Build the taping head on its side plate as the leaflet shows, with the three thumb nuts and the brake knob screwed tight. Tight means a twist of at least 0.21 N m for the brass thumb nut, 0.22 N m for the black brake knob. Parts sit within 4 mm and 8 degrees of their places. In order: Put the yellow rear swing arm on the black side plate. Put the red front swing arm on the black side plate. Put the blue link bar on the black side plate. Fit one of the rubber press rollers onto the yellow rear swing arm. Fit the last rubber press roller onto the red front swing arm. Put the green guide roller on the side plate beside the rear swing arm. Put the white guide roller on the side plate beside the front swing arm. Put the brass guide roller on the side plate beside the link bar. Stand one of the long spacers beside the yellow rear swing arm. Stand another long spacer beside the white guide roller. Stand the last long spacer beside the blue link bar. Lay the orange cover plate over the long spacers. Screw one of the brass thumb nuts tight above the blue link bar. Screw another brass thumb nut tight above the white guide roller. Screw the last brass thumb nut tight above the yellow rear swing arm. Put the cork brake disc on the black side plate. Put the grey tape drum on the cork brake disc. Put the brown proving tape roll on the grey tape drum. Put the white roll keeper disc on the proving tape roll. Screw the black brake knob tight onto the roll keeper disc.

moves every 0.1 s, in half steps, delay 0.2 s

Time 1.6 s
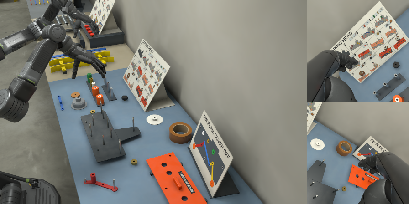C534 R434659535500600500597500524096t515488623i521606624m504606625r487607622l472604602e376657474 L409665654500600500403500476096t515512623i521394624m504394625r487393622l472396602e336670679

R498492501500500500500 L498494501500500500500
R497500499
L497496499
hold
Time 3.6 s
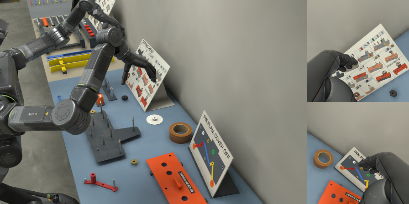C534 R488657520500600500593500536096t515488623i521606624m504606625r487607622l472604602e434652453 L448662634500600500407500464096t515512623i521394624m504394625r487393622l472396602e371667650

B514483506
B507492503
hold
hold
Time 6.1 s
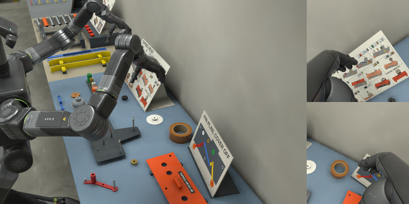C534 R493660528481595524592508539096t515488623i521606624m504606625r487607622l472604602e450654446 L456662632500600500408500461096t515512623i521394624m504394625r487393622l472396602e381667644

R463484537545508547500e496510484
R465476536546510553500e496512484
R467468533548514558500e494514480
R472458528549516564500e494516480
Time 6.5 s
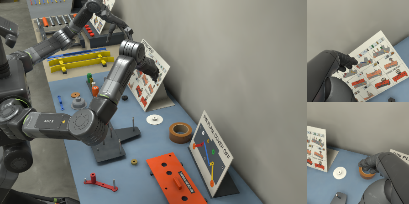C534 R485658536459577549589522540096t515488623i521606624m504606625r487607622l472604602e449656443 L456662632500600500408500461096t515512623i521394624m504394625r487393622l472396602e381667644

R480450522550518571500e494516480
R492440515551520577500e493520479
R505434506552522583500e494516480
R521432496552522590500e490514476
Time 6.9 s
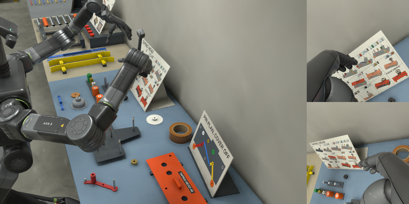C534 R479649543441533574578545543096t515488623i521606624m504606625r487607622l472604602e448659439 L456662632500600500408500461096t515512623i521394624m504394625r487393622l472396602e381668644

R536434483550522596500e491516478
R556434473552524599500e492516480
R571440468552524604500e489512479
R580444467554524607500e493508486
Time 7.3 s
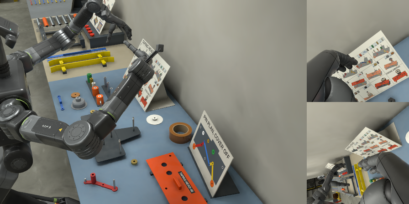C534 R484633544453470583550569553096t515488623i521606624m504606625r487607622l472604602e446662434 L456662632500600500408500461096t515512623i521394624m504394625r487393622l472396602e381667644

R585444476555524609500e499498498
R585454490554522607500e501490506
R577466505550522605500e507480519
R566486515544522601500e508472523
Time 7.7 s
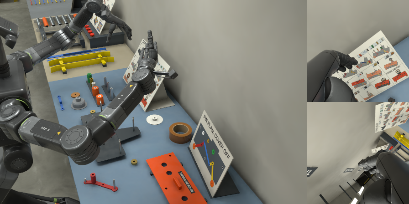C534 R502620537506426567509567574096t515488623i521606624m504606625r487607622l472604602e445663432 L456662632500600500408500461096t515512623i521394624m504394625r487393622l472396602e381668644

R552504522537522598500
R541528522529522595500
R528546524526522593500
R513558520522526590500e502458530
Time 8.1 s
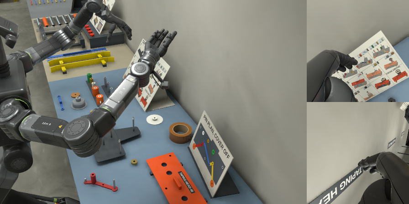C534 R519617537566435538484537592096t515488623i521606624m504606625r487607622l472604602e446658436 L456662632500600500408500461096t515512623i521394624m504394625r487393622l472396602e381667644

R499570516516528587500e501454531
R491576500509532583500
R491586478506536580500
R495592446504540581500
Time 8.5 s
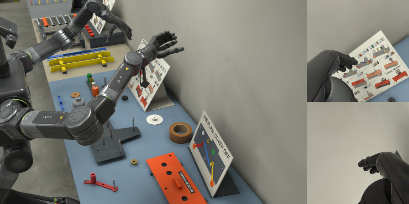C534 R524629541596478519484513598096t515488623i521606624m504606625r487607622l472604602e447651441 L456662632500600500408500461096t515512623i521394624m504394625r487393622l472396602e381667644

R498592422501538580500e498500496
R494588406500532579500e499516485
R486584404500524574500e500528478
R476572411502518569500
